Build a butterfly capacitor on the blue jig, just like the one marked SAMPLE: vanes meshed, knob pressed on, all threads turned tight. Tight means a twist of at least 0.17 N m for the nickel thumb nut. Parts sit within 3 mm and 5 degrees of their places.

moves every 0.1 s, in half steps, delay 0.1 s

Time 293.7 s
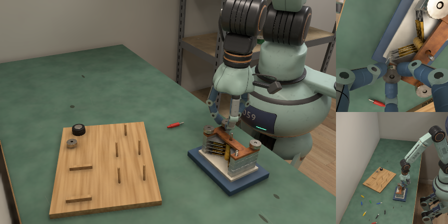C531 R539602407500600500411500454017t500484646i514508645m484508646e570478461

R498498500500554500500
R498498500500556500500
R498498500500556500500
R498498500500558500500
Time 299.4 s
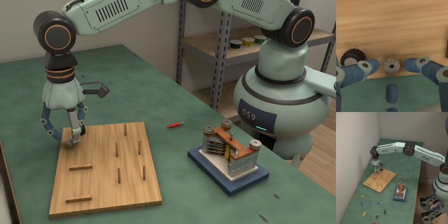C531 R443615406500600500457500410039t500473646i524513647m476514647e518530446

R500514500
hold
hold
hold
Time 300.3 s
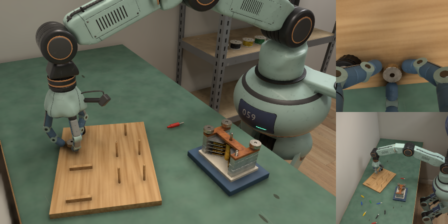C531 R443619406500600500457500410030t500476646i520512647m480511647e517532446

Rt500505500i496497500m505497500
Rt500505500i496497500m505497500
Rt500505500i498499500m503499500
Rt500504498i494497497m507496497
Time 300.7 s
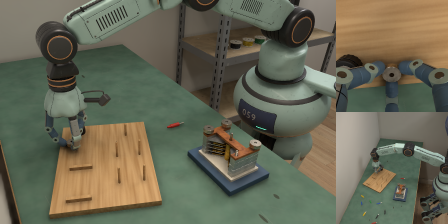C531 R443619406500600500457500410021t500481647i516509647m484509647e517532446

Rt500508495i487493493m513493493
Rt500512493i483490489m518490489
Ri484490491m516490490
R500490500i485491491
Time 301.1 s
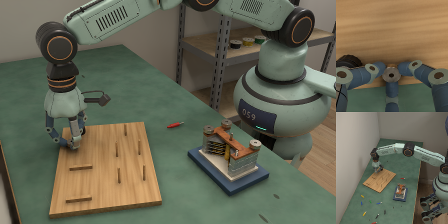C531 R443619406500600500457500410018t500482646i514509646m486508646e517532446

R500472500m515491491
R500448500
R502426500500498500500
R516414497500482500500
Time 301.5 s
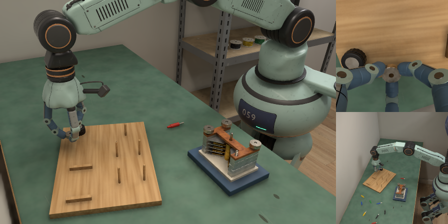C531 R443611406500600500458500409018t500482646i514509646m486508646e518529446

R537416491500460500500
R568430481500432500500
R599458473502408500500
R620480469502394500500
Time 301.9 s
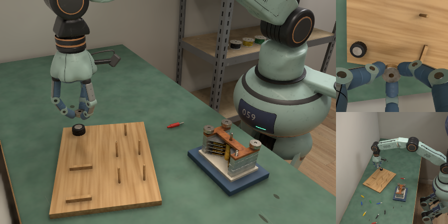C531 R454595403499600499496499400018t500482646i514509646m486508646e525515447

R626492468500392498500i486490492
R628498468500390498500
R627500470502392500500
R628500468502390500500
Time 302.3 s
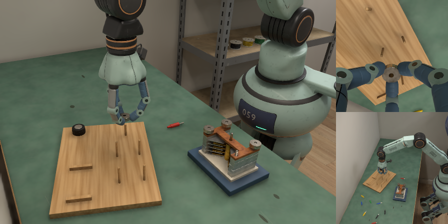C531 R482593395500600499571500429018t500482646i515508646m486508646e542498447

R628498468500390498500
R628500468500390498500
R628500468500390498500
R628500468502388498500
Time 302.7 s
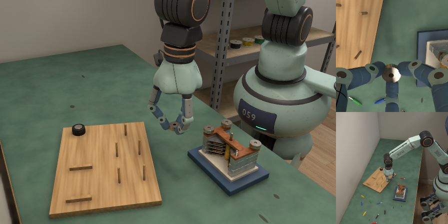C531 R510593388500600500600500506018t500482646i515508646m486508646e556489448

R620498469500392500500m514490492
R603504473500404500500
R578510479500424498500
R547518489500452498500
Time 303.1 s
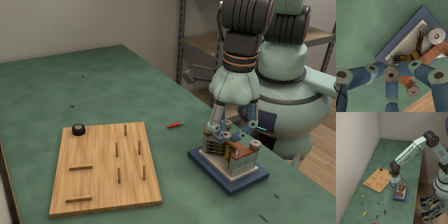C531 R535594381499600500568500573018t500482646i515508646m486508646e566485448

R519522494500478498500
R504520499500494498500
hold
hold
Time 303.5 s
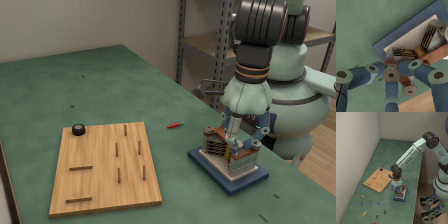C531 R539598380500600500555500584018t500482646i515508646m486508646e567485446

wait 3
R502502500
R504502499
R502502500
R500504500
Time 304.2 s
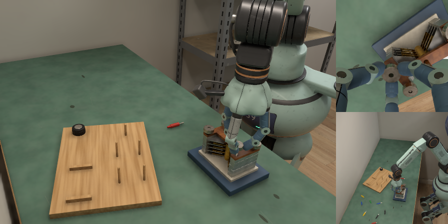C531 R539598380500600500555500583018t500482646i515508646m486508646e567485446

R500508502
R500510502t500513494i487490492
R500510500
R500512500
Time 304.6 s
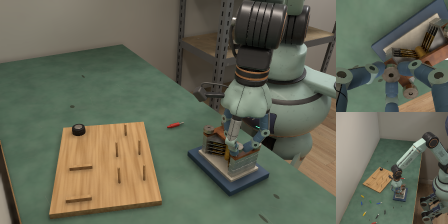C531 R539599380500600500555500583018t500482646i515508646m486508646e567486446

R500510500
hold
hold
R500502500500528500500t500512494i488490493m513490492
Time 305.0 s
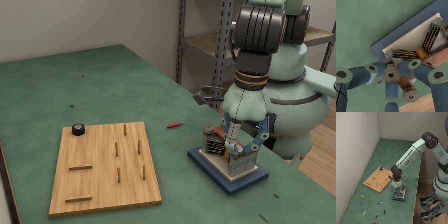C531 R540601380500600500555500583018t500482646i515508646m486508646e566486445

R500502500502558500500t500511495i489491494m512490493
R500500500502584500500t500510495i490492494m511491493
R498502500500604500500i490493495m510491494
R498502500500614502500t500510496i491493495
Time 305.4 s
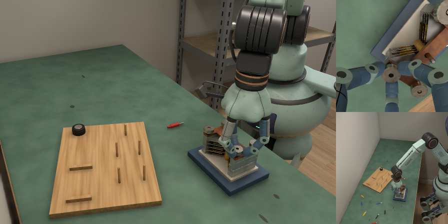C531 R540601380500600501583499556018t500482646i515508646m486508646e566486445

R498500500500616502500t500509496m509492494
R498500500500612500500
R498502502500614500500
R498502502500616500500i492493496m509492495
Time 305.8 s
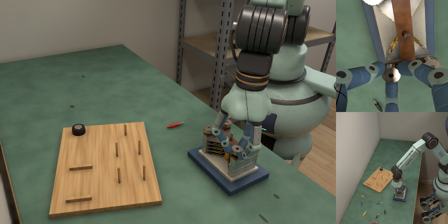C531 R540601380500600500597500474019t500482646i515508646m485508646e567486445

R500500502500614500500
R500500502502616500500
R500500502502616498500
R501500504500616500500
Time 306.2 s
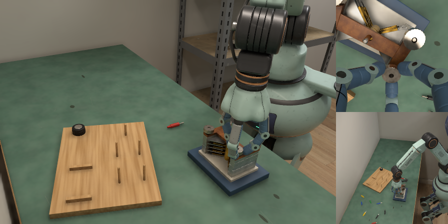C531 R539601380500600501542501409019t500482646i515508646m485508646e566487444

R501500504500614500500
R503500504500616500500
R502500502500616500500
R502500502500614500500
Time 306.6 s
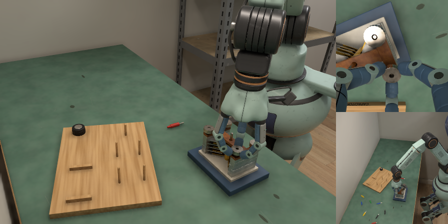C531 R539601380500600500456500410019t500482646i515509646m485508646e566487445

R502500502500614500500
R502500502500614500500
R504500501500614500500
R504500501500614500500
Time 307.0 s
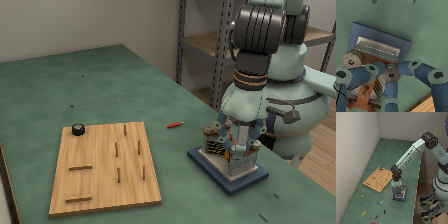C531 R539601380500600500403500475019t500482646i515508646m485508646e566486445

R502500500500616500500
R502500500500614500500
R502500500500614500500
R502500500500614500500
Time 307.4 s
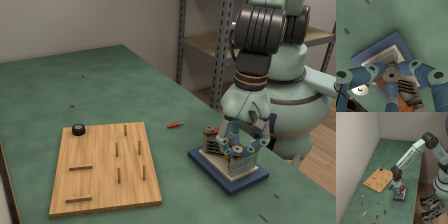C531 R539601380500600501419499558019t500482646i515508647m485508646e566487445

R502500498500616500500
R502500498500614500500
R500500500500606500500
R500500500500568500500
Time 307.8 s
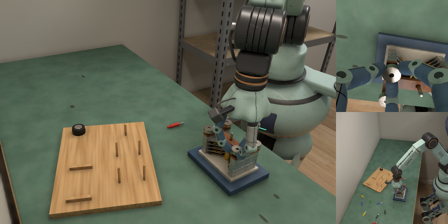C531 R540601380500600501492499600019t500482646i516508647m485508646e566487444

hold
hold
hold
R500500500500496500500t500504499i495497498m504496498
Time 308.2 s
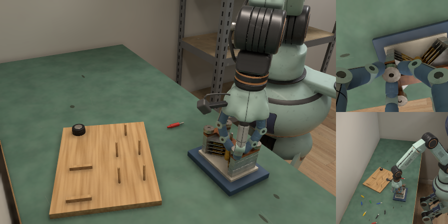C531 R540601380500600501521499598019t500482646i516508646m486508646e566487445

R500498500500492500500t500500501i499500500m501500500
R500498500500486500500t500498500i502501500m498501500
R500498500500472500500t500496500i504502500m496502500
R498498500500436500500t500497499
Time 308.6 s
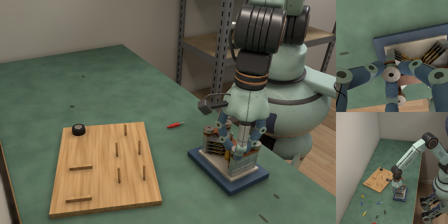C531 R540601380500600501515499599022t500480647i516509647m484509647e566486445

R498500500498402500500
R500500500498386500500i502501500m498502500
R500500500500382500500i501501500
R500500498500382500500i501501500
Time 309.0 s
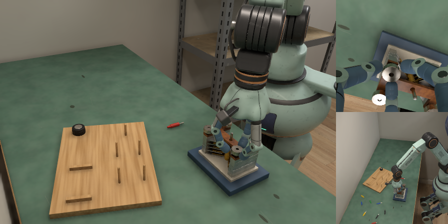C531 R539601380500600500453500588028t500477646i520510647m481510647e567486445

R498502498500382500500m499501500
R498500500500384500500t500499501
R500500500500382500500
R500500500500382500500
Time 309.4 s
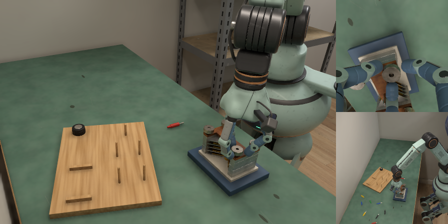C531 R539601380500600500402500518030t500477646i520511647m480512647e566486445

R500500500500384500500
R500500500500384500500
R500500500500380500500
R500500500500382500500
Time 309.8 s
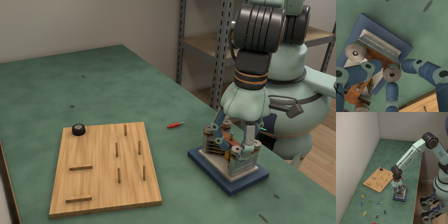C531 R539601380500600500425500434031t500476647i520511647m480512647e566486445

R500500500500382500500
R500500500500380500500
R500500500500380500500
R500500500500384502500
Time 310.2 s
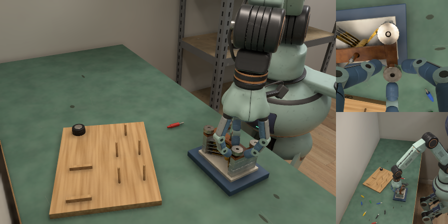C531 R539601380500600500505500400031t500476647i520511647m480512647e566486445

R500500500500380502500
R500500500500380500500
R500500500500380500500
R500500500500382500500
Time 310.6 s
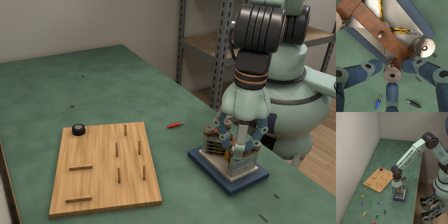C531 R539601380500600500581500441031t500476647i520511647m480512647e566486445

R500500500500380500500
R500500500500384500500
R500500500500384500500
R500500500498384500500
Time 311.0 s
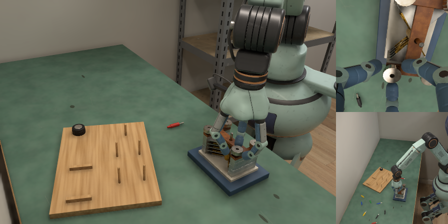C531 R539601380500600500596500527031t500476647i520511647m480512647e566486445

R500500500498388500500
R500500500500432502500
hold
R500500500500496500500
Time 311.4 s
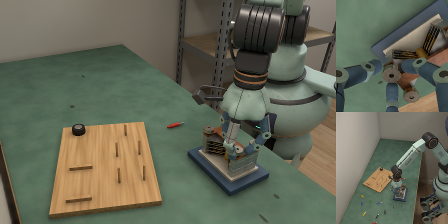C531 R539601380500600500553500585031t500476647i520511647m480512647e566486445

hold
hold
R500500498500506500500t500506500i495498500m504497500
R502500498500510500500
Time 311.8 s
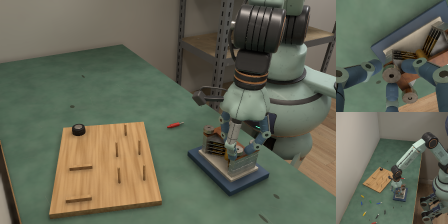C531 R539601380500600500552500586031t500476647i520511647m480512647e566486445

R502500500500514500500t500506500i495498500m504497500
R500500500500526500500t500506500i495497500m505497500
R500500500500564500500t500501500i499499500m505498500
R500502500500600500500t500503498i496498498m503498498
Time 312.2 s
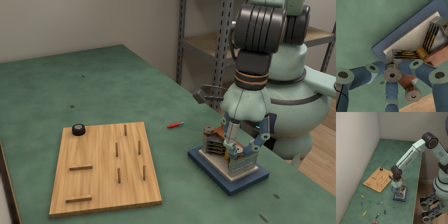C531 R539601380500600500562500579021t500482647i517509647m484509647e566486445

R500502500500612500500t500506497i491497496m506495496
R500500500500616500500t500510496i487495494m509493494
R500500500500620500500t500510496i486495494m510492494
R502500500500620500500
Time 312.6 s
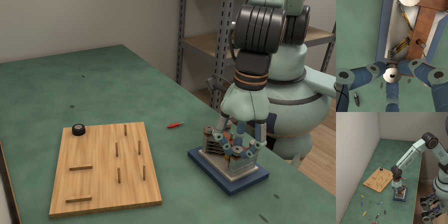C531 R539601380500600500600500509019t500483647i516508647m485509647e566486445

R502500498500618498500i487496494
R500500498500620498500
R500500498500620500500
R500500498500618500500
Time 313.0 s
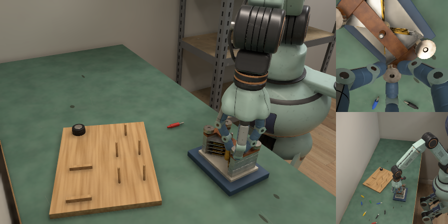C531 R539601380500600500569500427019t500483647i516508647m485509646e566486445

R500498498500618500500
R500498498500618500500
R500500498500618500500
R500500498500618500500
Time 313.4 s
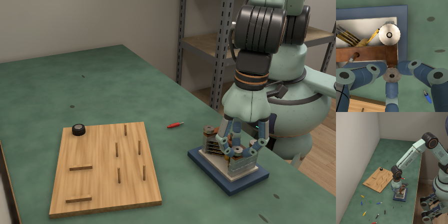C531 R539601380500600500486500401019t500483647i515508647m485509646e566486445

R498498498500618500500
R498498498500616500500i487497494
R498500500498620500500
R498498500498618500500
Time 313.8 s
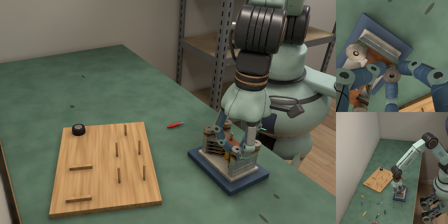C531 R540601380500600500414500449019t500483647i515508647m484509646e566487444

R498498500500620500500
R498500500500620500500
R500498500500616500500
R500498502500618500500
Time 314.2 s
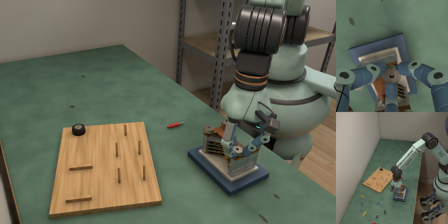C531 R539601380500600500407500536019t500483647i515509646m484508646e566486445

R500498502500620500500
R500498502500618500500
R500498502500616500500
R500498500500610500500
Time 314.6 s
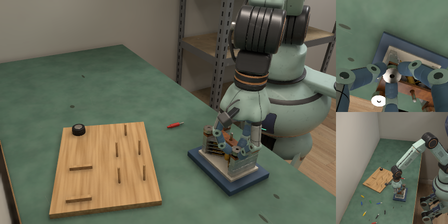C531 R539601380500600500470500595019t500483647i515509647m484509646e566486445

R502498500500568500500
hold
Rm512493494
hold
